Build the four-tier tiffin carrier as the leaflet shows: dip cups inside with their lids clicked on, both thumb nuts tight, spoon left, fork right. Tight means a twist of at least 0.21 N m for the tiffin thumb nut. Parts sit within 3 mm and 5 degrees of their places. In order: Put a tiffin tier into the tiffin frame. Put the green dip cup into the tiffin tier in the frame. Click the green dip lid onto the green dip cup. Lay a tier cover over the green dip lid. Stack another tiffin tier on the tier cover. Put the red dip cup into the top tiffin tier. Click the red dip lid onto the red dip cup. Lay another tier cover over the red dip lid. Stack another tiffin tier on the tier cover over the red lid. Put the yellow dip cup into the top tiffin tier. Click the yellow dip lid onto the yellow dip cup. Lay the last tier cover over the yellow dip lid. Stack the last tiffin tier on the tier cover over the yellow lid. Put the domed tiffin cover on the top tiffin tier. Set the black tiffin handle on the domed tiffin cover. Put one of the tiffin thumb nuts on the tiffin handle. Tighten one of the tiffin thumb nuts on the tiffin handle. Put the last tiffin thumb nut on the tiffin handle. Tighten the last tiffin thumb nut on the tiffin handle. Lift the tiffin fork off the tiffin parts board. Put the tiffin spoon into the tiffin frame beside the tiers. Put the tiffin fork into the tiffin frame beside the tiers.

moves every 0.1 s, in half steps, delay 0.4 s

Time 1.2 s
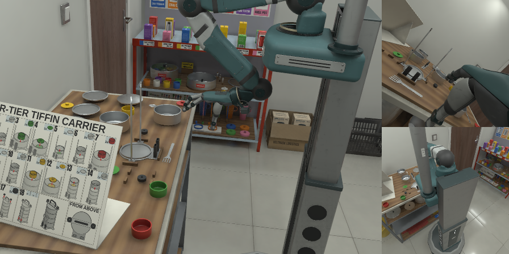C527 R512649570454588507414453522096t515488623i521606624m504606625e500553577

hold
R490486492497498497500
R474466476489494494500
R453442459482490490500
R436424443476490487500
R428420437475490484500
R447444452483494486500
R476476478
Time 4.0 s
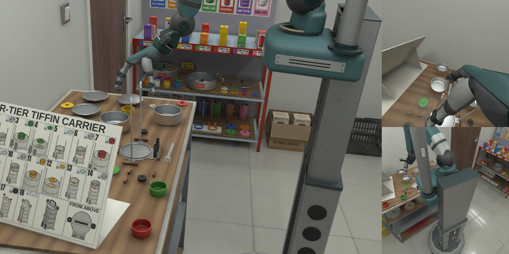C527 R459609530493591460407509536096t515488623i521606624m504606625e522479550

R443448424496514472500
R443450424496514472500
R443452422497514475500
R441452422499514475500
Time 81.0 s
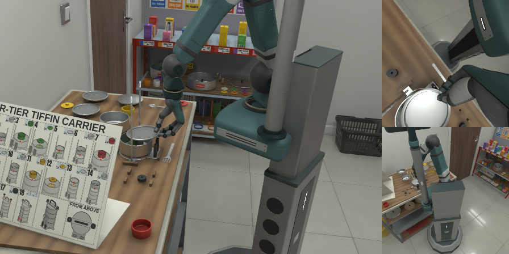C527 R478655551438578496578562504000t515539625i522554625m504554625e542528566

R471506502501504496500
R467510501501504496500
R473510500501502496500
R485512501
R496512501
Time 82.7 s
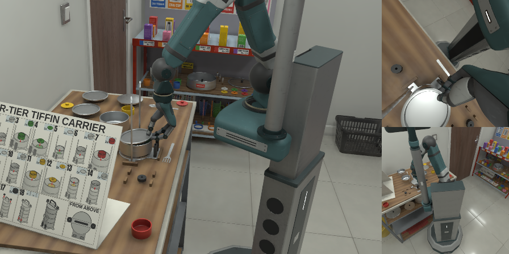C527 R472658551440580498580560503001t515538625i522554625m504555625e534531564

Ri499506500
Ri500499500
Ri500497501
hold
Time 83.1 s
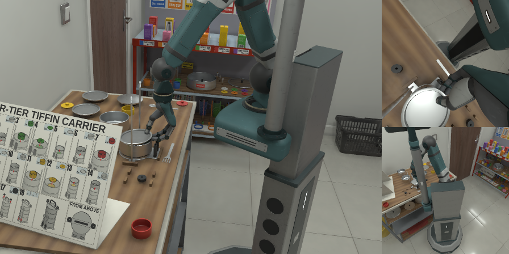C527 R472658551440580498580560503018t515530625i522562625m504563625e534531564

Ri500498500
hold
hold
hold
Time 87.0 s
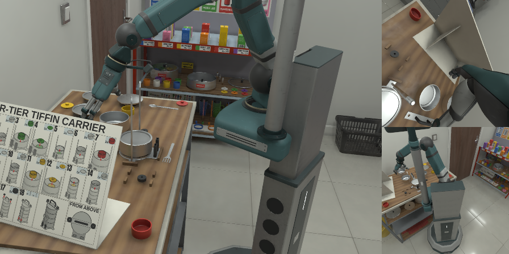C527 R434630529487592538442524422096t514472614i521622614m504622615e529534561

R462586533461556510500
R472578533467546509500
R482562529476534507500
R494538519487518505500
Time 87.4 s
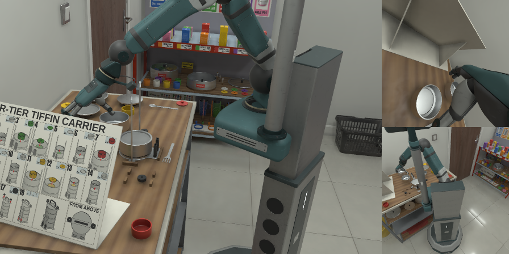C527 R424641531495598518414505449096t514472614i521622614m504622615e521538561

R498514508
hold
hold
hold
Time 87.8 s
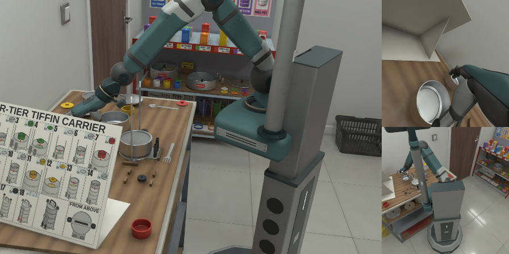C527 R419656536493600499403492477096t514472614i521622614m504622615e512544562

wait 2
R502520502
R501542504
R499554504
R498550502
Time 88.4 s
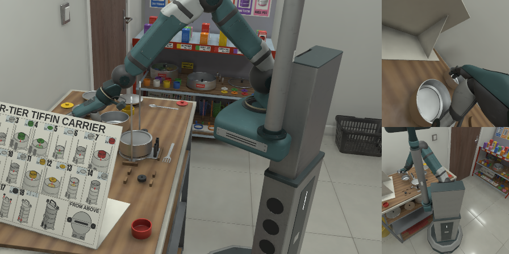C527 R419656537491600498403491478096t514472614i521622614m504622615e511545562

R500540500
R502528500
R502514500
hold
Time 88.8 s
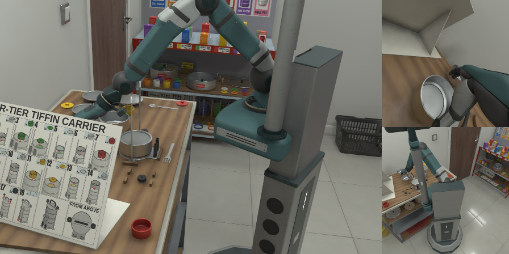C527 R418663537491600498403491478096t514472614i521622614m504622615e508548561

hold
R500500500t501503503i500495504m500495504
Rt501505504
Rt500504503i500495504m500495504
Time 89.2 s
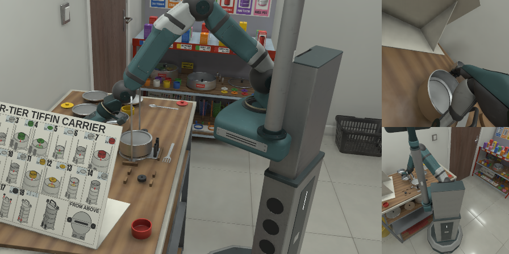C527 R419669537491600498403491478096t514472614i521622614m504622615e505551560

Ri500494504m500495503
Rt500496497i500499500m500495503
Ri500499500m500495503
Rm500495503
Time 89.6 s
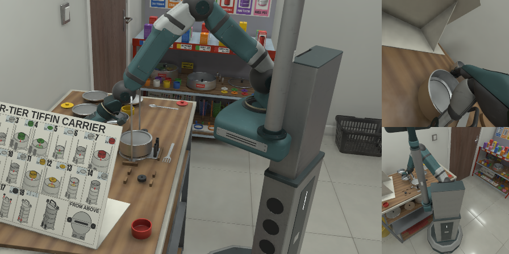C527 R419670537491600498403491478096t515475617i521618617m504617619e505551560

Rt500499499m500495503
Rm500495503
Rm500495502
Rm500494501
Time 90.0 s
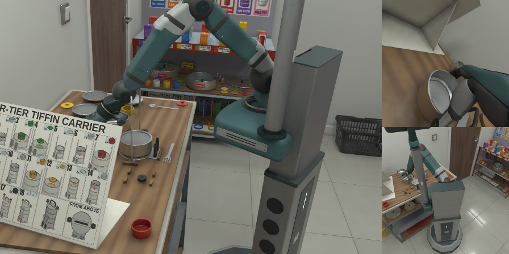C527 R419670537491600498403491478096t515472614i521617618m504612622e505551560

Rt500504502i500497501m500498500
Rt500509504i500494502m500497500
Rt500512505i500492503m500496500
Rt500508504m500495501
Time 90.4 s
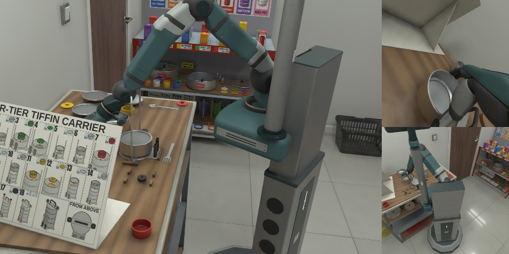C527 R419670537491600498403491478096t515472614i521617618m504607625e505551560

Rt501507503i500492504m500491501
Rt501505502i500492504m500490501
hold
Rt499504501i500491503
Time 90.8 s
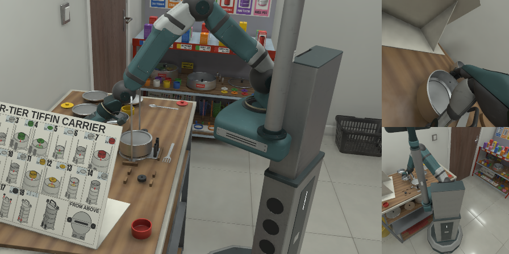C527 R419669537491600498403491478096t515482618i521611620m504605625e505551560

R500500502
R500488502500500498500
R502470502
R509440504502502492500
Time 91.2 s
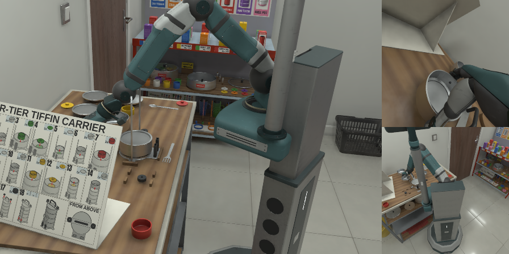C527 R419669537491600498403491478096t516483619i521611621m504604625e505551560

R519418506501502486500t498502501m501491501
R532412513504502480500
R544418522507500479500
R562434536507500487500
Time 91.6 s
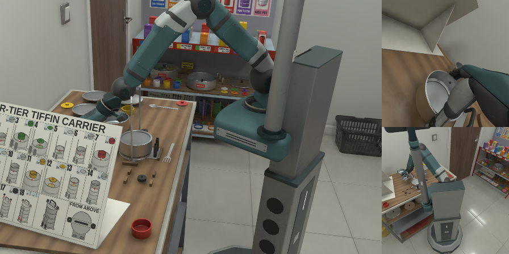C527 R419666537493600498403492478096t516484619i522610621m504604625e506550561

R578452547504498499500
R594478547502500511500
R600502538499502516500
R595518526497504516500
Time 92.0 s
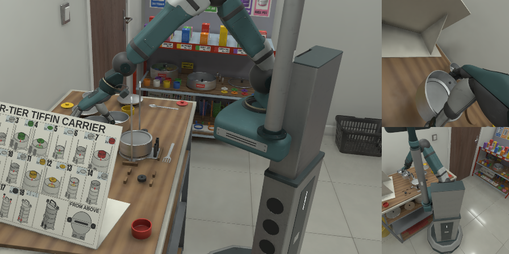C527 R427649541505600501402505479096t515482619i522610621m504603626e517540564

R582524518496504511500
R567524512494504507500
R554520507495504503500
R532512503
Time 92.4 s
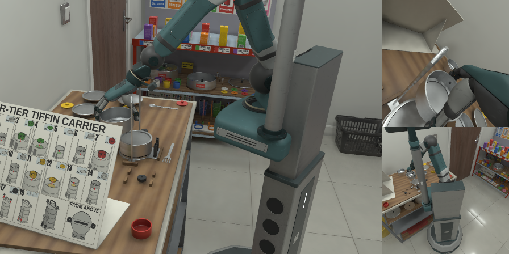C527 R448646550495600501402496480096t515482619i522609621m504603626e536530569

R512504501
hold
hold
hold
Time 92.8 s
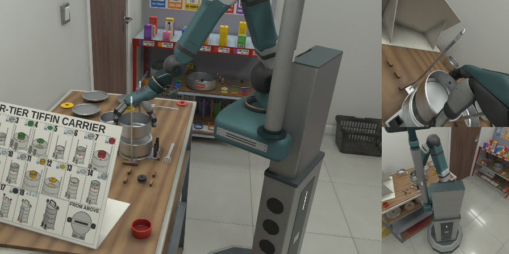C527 R459650551491600498402491483096t515482619i522609621m504603626e540528570

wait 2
R498514502498504502500
R497526503496506501500
R497528503496506501500
R498520502i498492503m501491501
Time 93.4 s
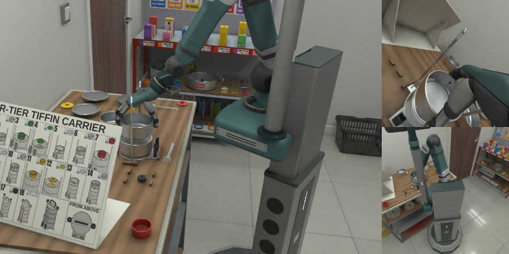C527 R459650551492600499402492483096t515482619i522609621m504603626e540528570

R500510500
hold
R502502500
hold
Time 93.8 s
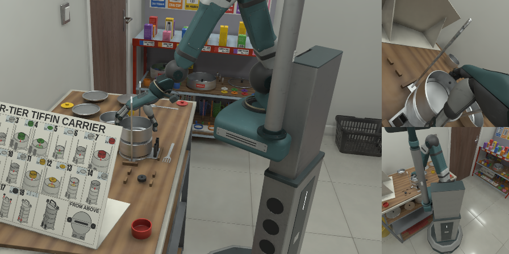C527 R458655552491600496401491487096t515482619i522609621m504603626e535530569

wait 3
Rt498502501i499496502m500496501
Rt501500500i500500501m500500501
Rt500498499i500502499m500502500
Rt505496498i500502498m500504498
Rt503491495i500509492m500517489
Rt500488492i500511491m500515490
Rt498490492i500508494m500513491
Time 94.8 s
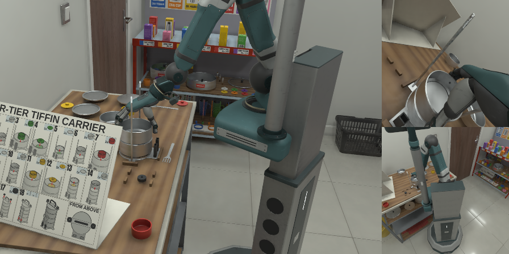C527 R458656552491600496401491487096t516481619i521613620m504605627e535530569

Rt494495493i500502499
R500494500t496499496i500499502
R500484500
R500470500t499501500
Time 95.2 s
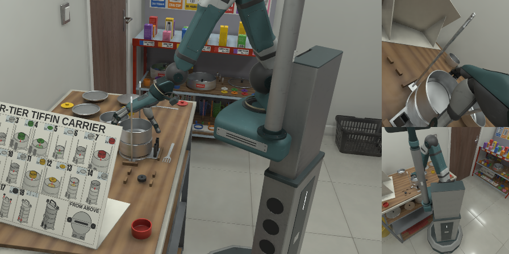C527 R458656552491600496401491487096t518469613i521622613m504619617e535530569

R500456500t501501502
R500452500t502503505
R500454500t502503505
R500466500
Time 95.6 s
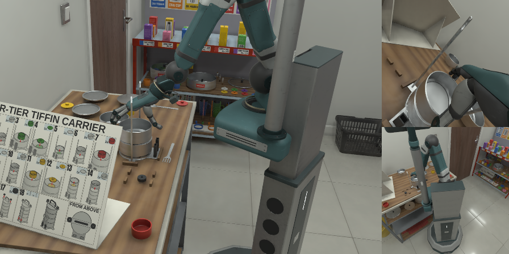C527 R458654552491600496401491487096t513467607i521622614m504622615e536529569

Rt500501501
Rt500501501
R498500500
hold
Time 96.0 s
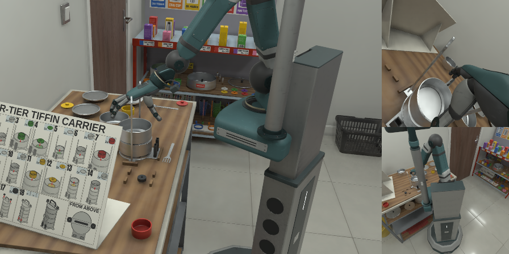C527 R458644552491600496401490487096t515470612i521622614m504622615e545527570

Rt500501500i500499500m500499501
Rt500504503i498496504m500488503
Rt502509506i496490507m500445495
Rt500513508i495486508m502429474
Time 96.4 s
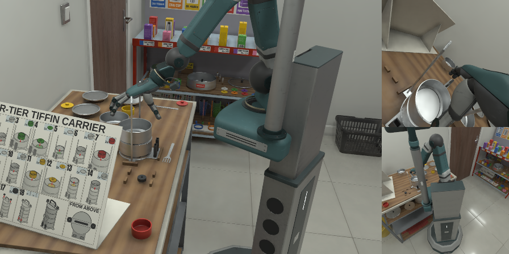C527 R458643552491600496401491487096t515471614i521622614m504622615e547526571

Rt500513507i496487507m503440461
Rt501509504m503472468
Rt500505502m501492484
Rm500498493
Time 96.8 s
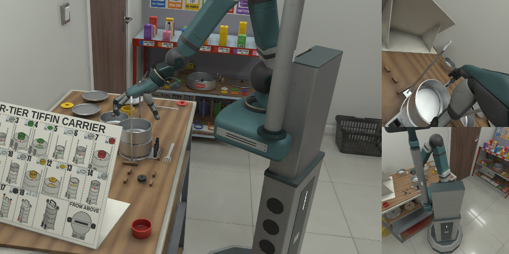C527 R458643552491600496401491487096t516479619i518613620m503572611e547526571

Rm500499495
Rm500499496
R501484496500498500500t500511501i500487501
R502454490
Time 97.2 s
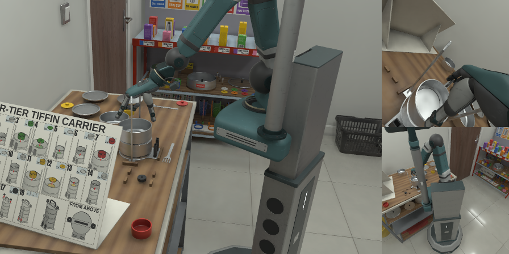C527 R458643552491600496401491487072t516488623i516604624m506545579e547526571

R507426475500492502500t500514500i500487500
R514412454502486502500t500503500i499500500
R518412434501480504500t500509501i500493501m500500498
R520418418501476504500t500504500i500496500m500500499
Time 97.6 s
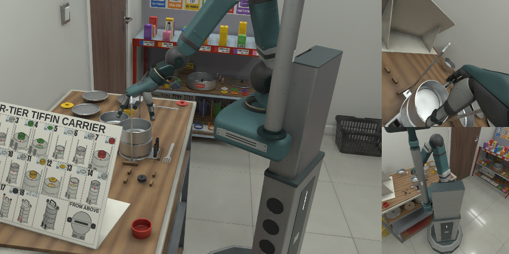C527 R458641551491600496401491486062t516493624i515597626m506544574e548526571

R522424409500474502500t500510500i501490500m500500498
R524430405500474502500t500512499i501489499m500500497
R525436401500474502500t499499500i499504500m500500501
R527440395500472502500i499507500
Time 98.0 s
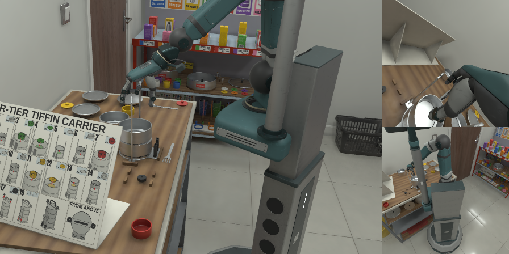C527 R461622539488599496404488473045t516505625i515586626m506544573e564524573

R525446391500472500500
R526452389500472498500
R527464385500474498500
R528476381501474496500t500499500
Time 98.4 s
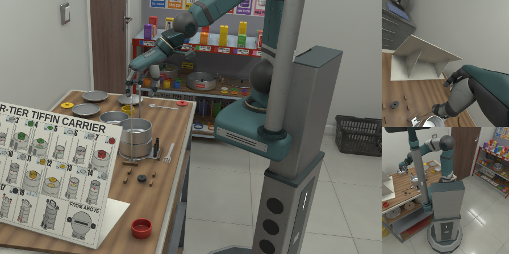C527 R465610523488599494410487458037t515511624i515583626m506543572e568524575

R528492381501476496500
R523514382501478494500
R522540388503480495500
R518562396503482495500
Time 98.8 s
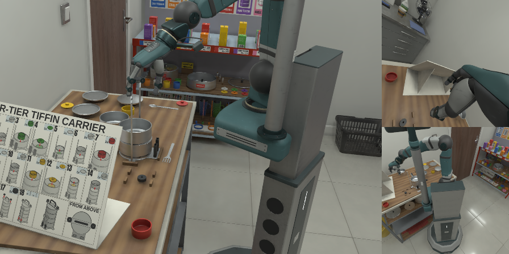C527 R470600501489599494420488441045t515506625i515588626m506544574e566524574

R513580409503486495500
R511594422501490496500
R506602434501492496500
R504606442501492496500
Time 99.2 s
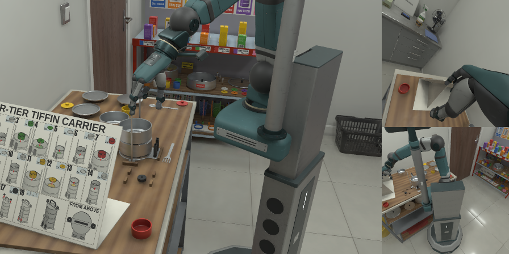C527 R475606477495600496431493428045t515505625i515588626m506544574e553526562

R503610449503494497500
R502614453500494498500
R501614459500496498500
R500616463500496498500
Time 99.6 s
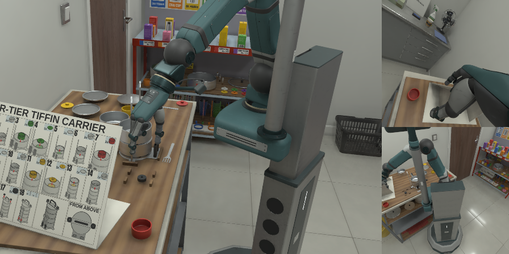C527 R476623464498600497435496424045t515505625i515588626m506544574e545530551

R498606469500496500500
R497590477500498500500
R497562485500498500500
R499530494
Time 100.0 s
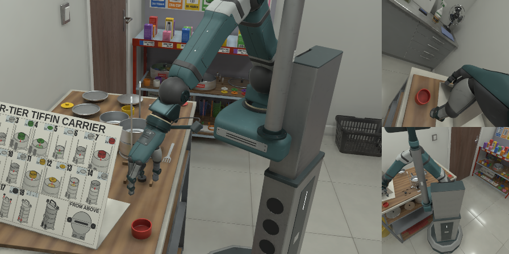C527 R476646455500600499437499422045t515505625i515588626m506544574e536538537

hold
R502500500
hold
hold
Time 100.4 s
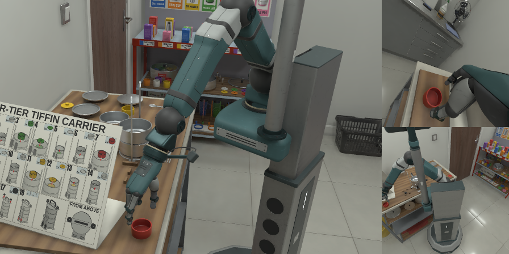C527 R475662451500600500439500421045t515505625i515588626m506544574e529548527

hold
hold
R500520498
R499540496
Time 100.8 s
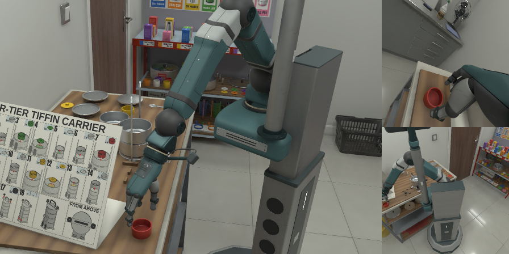C527 R476662451500600500439500421045t515505625i515588626m506544574e529548527

R499544496
R500534500
R502518502500500500500
hold
hold
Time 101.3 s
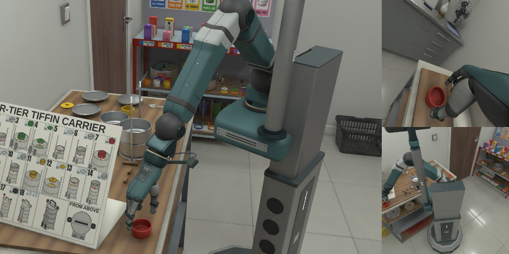C527 R475667450500600500439500421045t515505625i515588626m506544574e527552524

Rt500504500i500497500
hold
Ri500497500
Rt500503500i500497500
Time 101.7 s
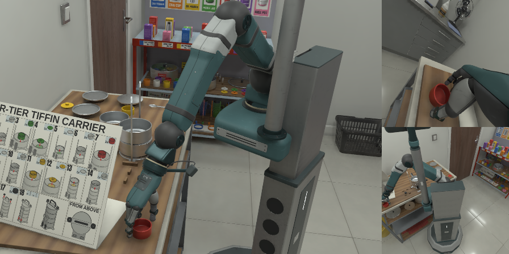C527 R475670450500600500439500421043t515507625i515587626m506544574e526553523

Rt500503500i500497500
Rt500503500i500496500
Rt500503500i500496500
Rt500503500i500496500
Rt500503500i500495500
Rt500503500i500495500
Rt500504500i500494500
Rt501502500i501497500
Rt501507499i501493499m500500498
Rt501508499i501492498m500500497
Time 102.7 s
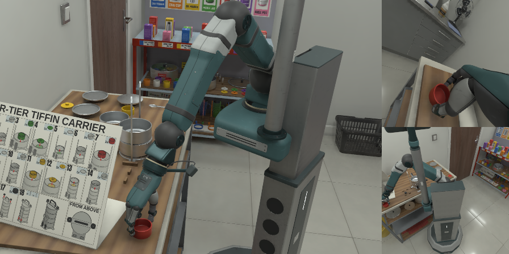C527 R475670450500600500439500421032t515513625i515578626m506544574e526553523

Rt500510499i500491498m500500497
Rm500500497
Rm500500497
Rm500500497
hold
R500496500m500500497
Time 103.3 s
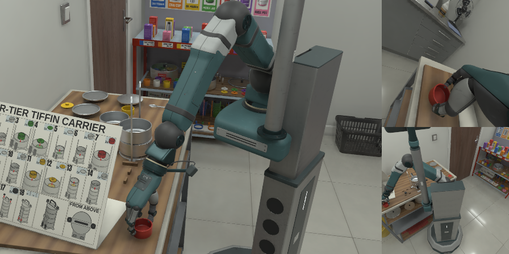C527 R475670450500600500439500421031t515514624i515576625m506544571e526553523

R500482500
R500462500
R502432502m500500497
R501406504500502498500
R500390510501504496500
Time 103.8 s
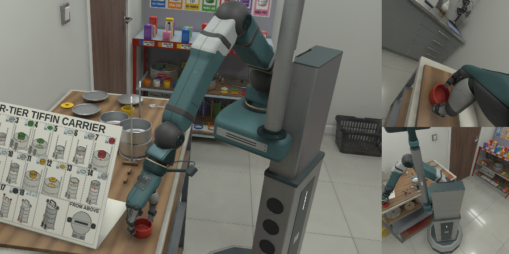C527 R475670450500600500439500421031t515514624i515576625m506544567e526553523

R501386515503504497500m500501499
R501384523503506495500
R502386529504508493500
R502390539504510491500
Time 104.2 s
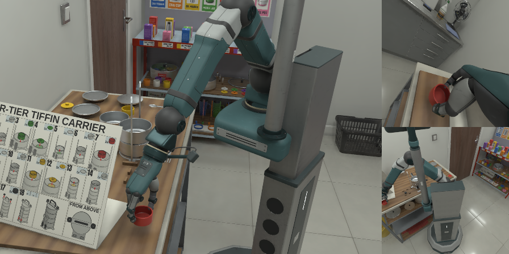C527 R476658450500600500439500421031t515514624i515576625m506544564e530547528

R504396548506512491500
R506400559506514489500
R505408571506516489500
R507420581507516487500
